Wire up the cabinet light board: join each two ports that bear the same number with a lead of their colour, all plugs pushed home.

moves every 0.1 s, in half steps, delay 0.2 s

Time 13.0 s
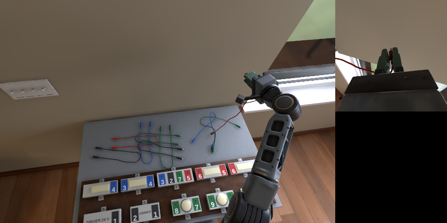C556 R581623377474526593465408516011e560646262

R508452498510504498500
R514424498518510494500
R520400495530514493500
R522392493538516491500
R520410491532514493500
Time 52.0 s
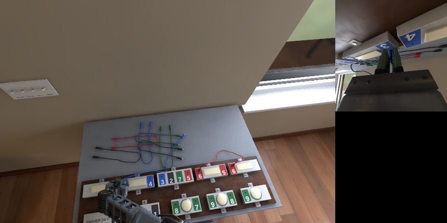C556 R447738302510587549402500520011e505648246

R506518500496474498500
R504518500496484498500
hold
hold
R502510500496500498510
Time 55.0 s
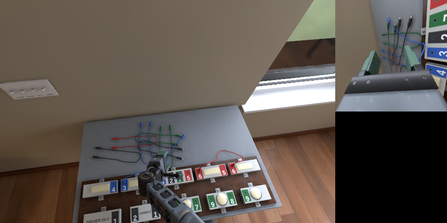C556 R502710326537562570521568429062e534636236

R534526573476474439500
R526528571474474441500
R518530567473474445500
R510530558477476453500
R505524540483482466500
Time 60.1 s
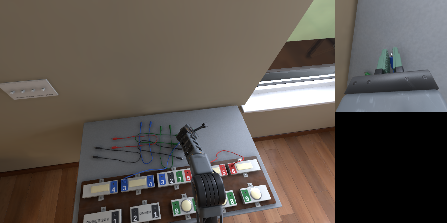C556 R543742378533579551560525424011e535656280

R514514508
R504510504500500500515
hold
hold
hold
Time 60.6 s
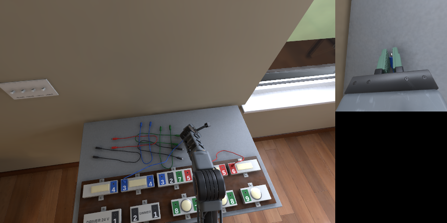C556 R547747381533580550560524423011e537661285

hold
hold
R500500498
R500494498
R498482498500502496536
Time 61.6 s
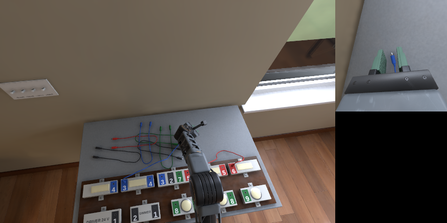C556 R544736378548571551560515422033e534658282

R471500481509500464500
R488508494504500482500
R496504498
hold
hold
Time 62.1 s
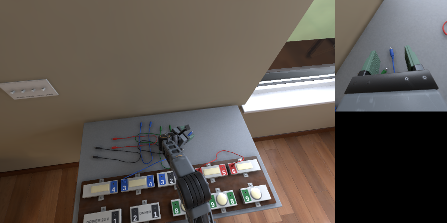C556 R535733372570547554561500421062e523659281

R504508504500496498460
R510518510500490498500
R516532516500486500500
R520540519500482502500
R518542516500484502500
R512534512500490500500
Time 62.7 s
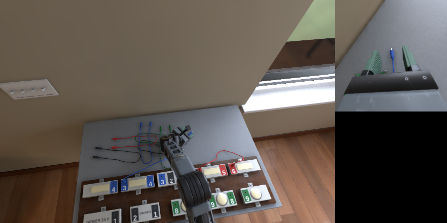C556 R537736374566546558566500425048e524661282

R508528510
R506522508
R504516504
R502510502
R500506502
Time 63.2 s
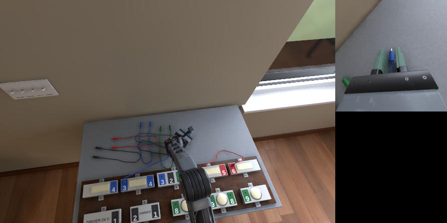C556 R540745378561547564572500431022e526665286

hold
R500506502498500500478
hold
hold
hold
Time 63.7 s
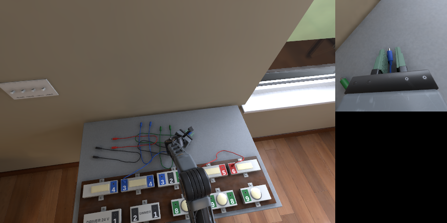C556 R540746378561546564572500431022e526665287

hold
hold
hold
hold
hold
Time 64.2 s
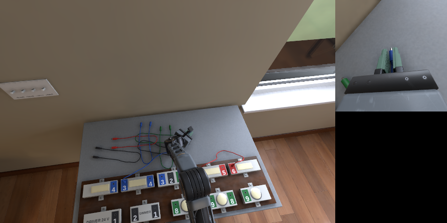C556 R540746378561546564572500431012e526665287

R504500498
R504490496
R500474496502502504500
R494460492506506512500
R487454478511512524500
R477454463519520537500
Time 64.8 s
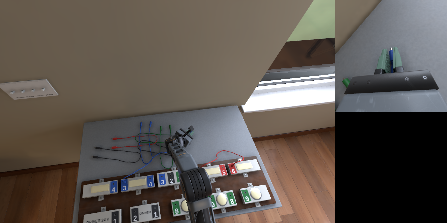C556 R540743378561547564572501430012e526663285

R469458451523528549500
R464464443524532557500
R462468437524534559500
R458472433524536559500
R458476433522538559500
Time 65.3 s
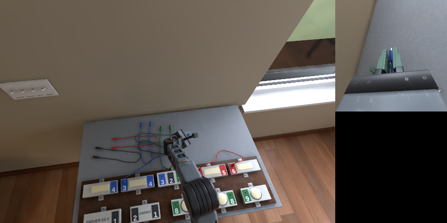C556 R534732367554558561549538422012e528652273

R458476433520538561500
R458478433518540561500
R458480433516540560500
R456482431514540560500
R456484431512542560500
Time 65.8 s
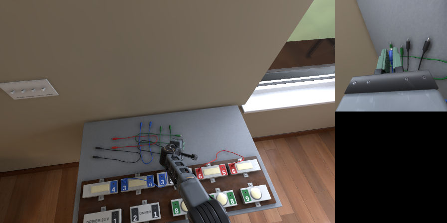C556 R522725348538571559490567426011e530641255

R454486431508542560500
R454490429506542562500
R454492427504544562500
R452496427500542560500
R454504429496540556500
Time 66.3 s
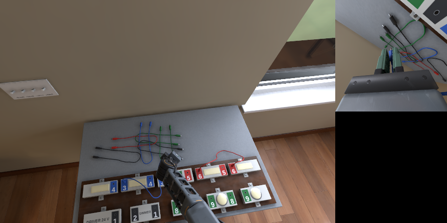C556 R510721329516580557429550450011e537636238

R458512433493540552500
R467524449491532540500
R479534467493520526500
R488532482496510514500
R496522492
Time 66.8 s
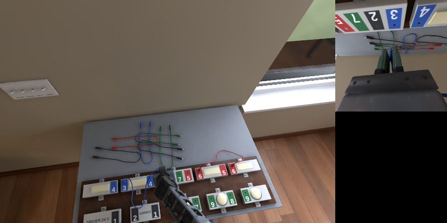C556 R498723311495585553402506481011e543635227

R500512498
hold
hold
hold
hold
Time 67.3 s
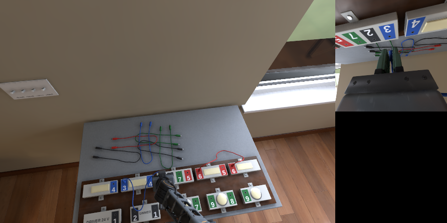C556 R497728309492585551401500485011e541635229

hold
hold
hold
R500502500
R500516500
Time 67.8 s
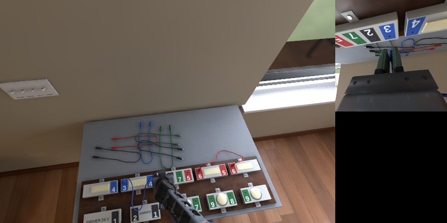C556 R497728309492585552401500485011e541636229

R500532500
R500534500
R500528500
R500522500
R500518500
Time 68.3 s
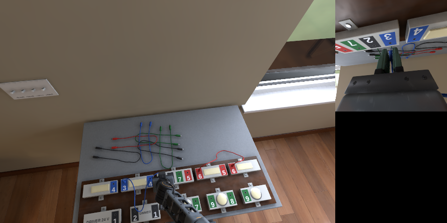C556 R497734309493585552401500485011e539636232

R502516498
R502514498
R500512498
hold
hold
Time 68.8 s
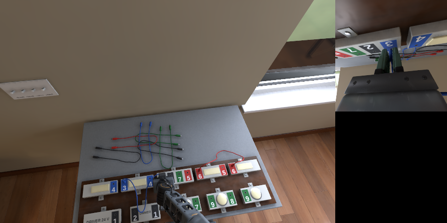C556 R497738309493585552401500485011e537636235

R498510500498512500500
R498514500498522500500
R498516500498526500500
R498516500498524500500
R500514500498504500500
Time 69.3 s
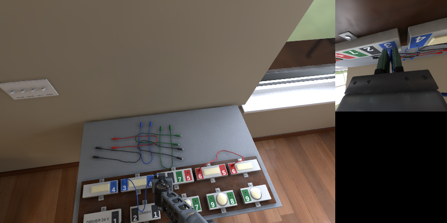C556 R497739309498585553400500496011e535636236

R502514500496484500500
R502516500496474500500
R502516498496474500500
R502516498496484500500
hold
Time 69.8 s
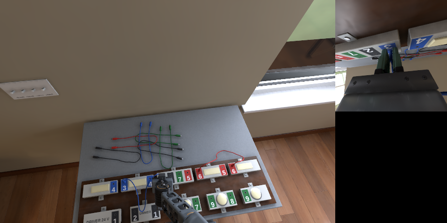C556 R497739309495584554400500490011e535636237

hold
hold
hold
hold
R500508498496498500510
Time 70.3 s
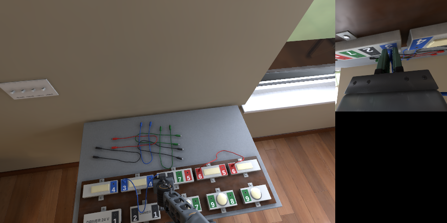C556 R497739309492584553401500486011e536636236

R500502498
R500500498
hold
R500494496
R500486496
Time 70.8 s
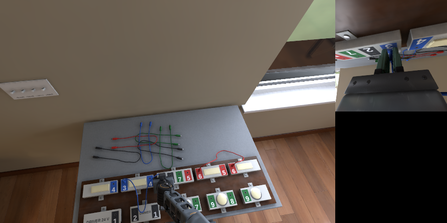C556 R497739309492585552401500485017e536636236

R502472494500500498500
R502460490
R500454490502490494500
R498452494504480486500
R496454500509468476500
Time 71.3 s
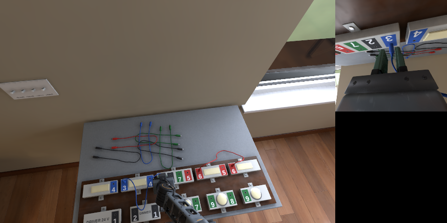C556 R497732307493585552401501484021e540636231

R494458506511456466500
R490460512513450460500
R488462514513448456500
R488464518513448454500
R485466520511448452500
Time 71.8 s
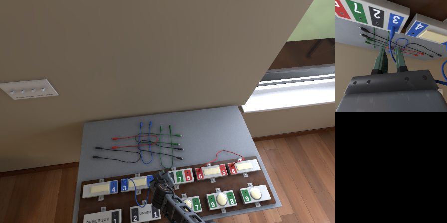C556 R496720308496581558418531451021e545636225

R483466522511448450500
R481468521511450450500
R479472523509452448500
R479474525507454446500
R477478527505456446500
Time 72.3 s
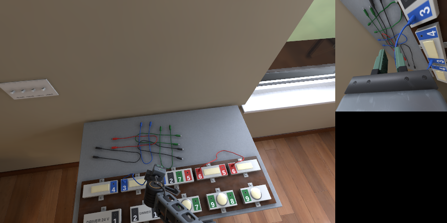C556 R491711313503575566472564429022e543636226

R477484527504458444500
R475492529502458442500
R475498529502460442500
R477506527500462442500
R477514525496462440500
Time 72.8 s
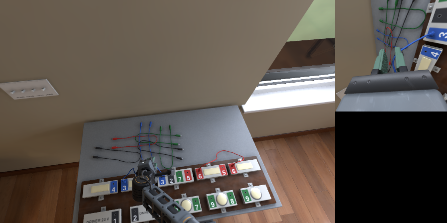C556 R485706321513568572538564433022e536636233

R481520523494464440500
R485524520492466440500
R488526514492470444500
R492524510491474452500
R496518506493482466500
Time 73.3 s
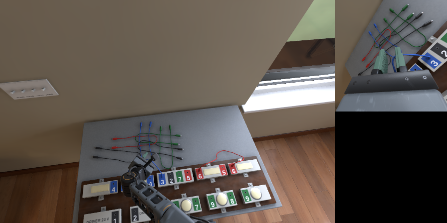C556 R480711327526561575584523452022e524639242

R498512504497488478500
hold
R500502500500498498500
R502500500500500500500
hold
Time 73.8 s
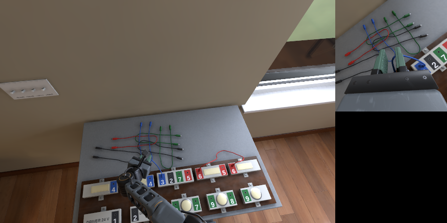C556 R478715329531557576593500463022e519641246

R500498500500500500479
R496492502
R492482506
R484464512
R476448517
R471438519
R465432523
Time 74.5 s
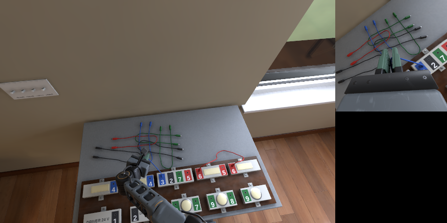C556 R477711330531558576593499462006e519641246

R463434523
R459438521
R496504500500500500500 B500500500
hold
hold
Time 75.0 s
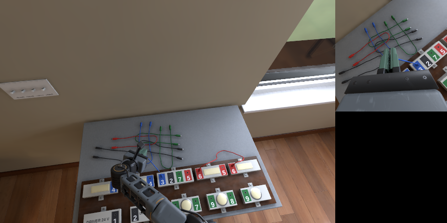C556 R476704331536561570591493459003e518642247

hold
hold
R486484508
R488486508
R488486506
R490486506
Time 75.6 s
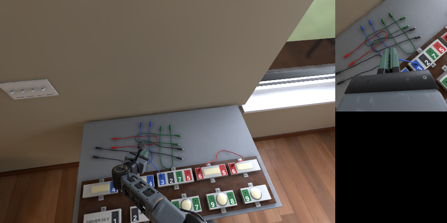C556 R477707330537562569591492458003e518642247

R490488506
R490488506
R492490504
hold
R492490504
